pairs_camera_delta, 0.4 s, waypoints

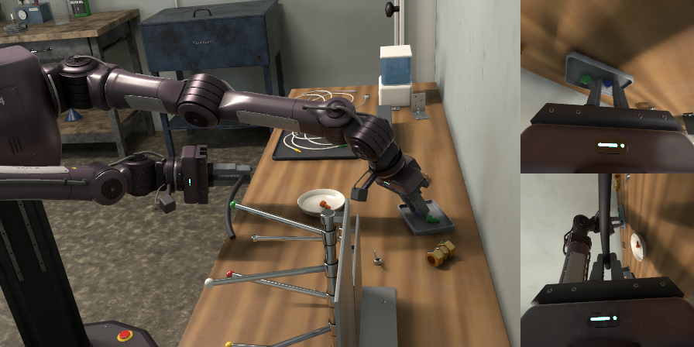R -31 3 1074, 100 -1 4, -2 83 56, 11. L 323 69 1110, 57 64 52, -44 -29 85, 20. Camera 612, -11 -89 -44

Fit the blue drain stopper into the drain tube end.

R: position x=+0 y=+0 z=+0 grip=-11 | L: position x=+2 y=-1 z=+1 rotation rx=-0.1 ry=-0.1 rz=+0.0
